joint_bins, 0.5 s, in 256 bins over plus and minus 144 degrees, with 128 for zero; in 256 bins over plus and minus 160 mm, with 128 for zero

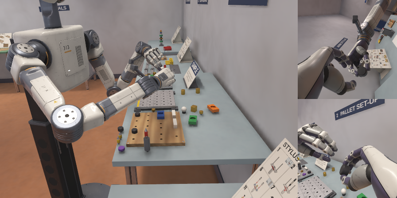R joints 56 26 -67 96 109 -21 -7, 518 129 252, -22 82 -52, 67 52 53, 20, tips 15 31 123, 24 69 125, 6 63 124, -10 43 56, -22 42 51. L joints 12 12 18 132 75 -79 -62, 486 173 295, 71 -37 -59, -9 79 -61, 42, tips 15 -18 124, 24 -75 125, 7 -75 125, -10 -40 66, -21 -39 59. Torso joints 789. Base. Camera 792 -872 589, -31 87 -39, 95 31 -5

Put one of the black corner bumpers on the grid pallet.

127 126 130 125 129 127 127 15 128 128 128 128 128 128 128 128 128 128 128 128 128 128 128 127 129 125 127 127 132 128 112 128 128 128 128 128 128 128 128 128 128 128 128 128 128 128 128 128 128 128
